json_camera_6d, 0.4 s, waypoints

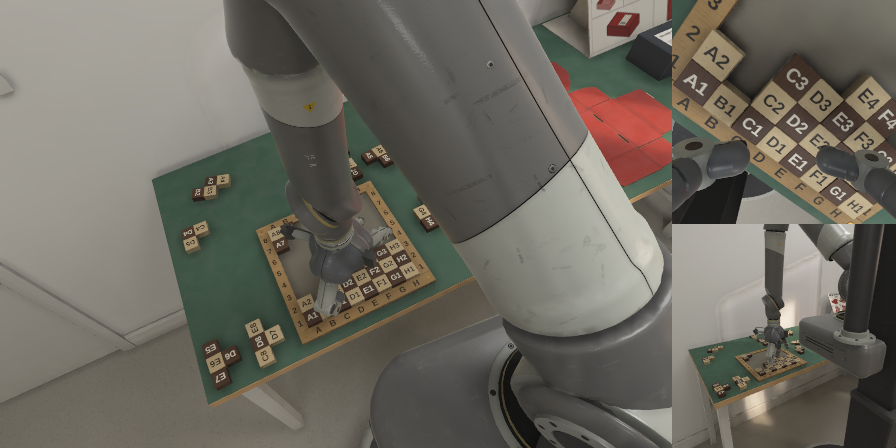R 21 110 788, 13 53 84, 44 -79 43, 47, tips 0 -37 158, 30 125 157, 0 34 160, -30 125 157. Base. Camera 775, -12 -55 -83
{"arm": {"position": [0.021, 0.110, 0.788], "rotation": [-0.890, -0.309, 0.336, 0.437, -0.787, 0.434], "gripper": 0.047, "thumb": [0.000, -0.037, 0.158], "index": [0.030, 0.125, 0.157], "middle": [0.000, 0.034, 0.160], "ring": [-0.030, 0.125, 0.157]}, "base": [0.000, 0.000, 0.000]}

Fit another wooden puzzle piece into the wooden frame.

{"arm": {"position": [-0.048, 0.148, 0.776], "rotation": [-0.992, 0.050, 0.118, 0.021, -0.848, 0.530], "gripper": 0.048, "thumb": [0.000, -0.037, 0.159], "index": [0.030, 0.125, 0.156], "middle": [0.000, 0.035, 0.160], "ring": [-0.030, 0.125, 0.156]}, "base": [0.000, 0.000, 0.000]}
